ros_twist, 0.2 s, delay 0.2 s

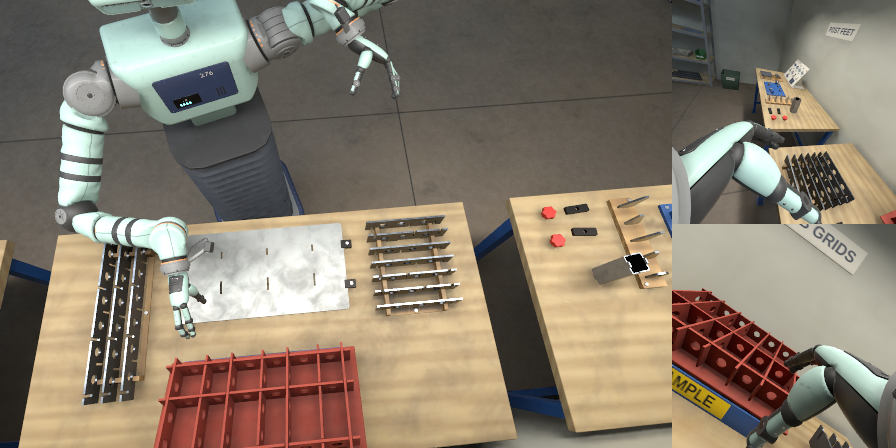R 620 -183 160, 58 5 -81, 78 -32 54, 81, tips 13 -10 103, 18 89 104, 3 90 105. L 360 366 418, 77 -32 -55, -22 -94 24, 81, tips 13 10 103, 18 -89 104, 3 -89 105. Base. Camera 847 81 1069, -33 13 -93, 37 93 0

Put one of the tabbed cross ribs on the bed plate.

right_twist: {linear: {x: -0.002, y: 0.001, z: -0.001}, angular: {x: 0.00, y: 0.00, z: 0.00}}
right_gripper: {position: 0.081}
right_thumb: {thumb_x: 0.000, thumb_y: 0.000, thumb_z: 0.000}
right_index: {index_x: 0.000, index_y: 0.000, index_z: 0.000}
right_middle: {middle_x: 0.000, middle_y: 0.000, middle_z: 0.000}
left_twist: {linear: {x: 0.000, y: 0.000, z: 0.000}, angular: {x: 0.00, y: 0.00, z: 0.00}}
left_gripper: {position: 0.081}
left_thumb: {thumb_x: 0.000, thumb_y: 0.000, thumb_z: 0.000}
left_index: {index_x: 0.000, index_y: 0.000, index_z: 0.000}
left_middle: {middle_x: 0.000, middle_y: 0.000, middle_z: 0.000}
cmd_vel: {linear: {x: 0.000, y: 0.000}, angular: {z: 0.00}}
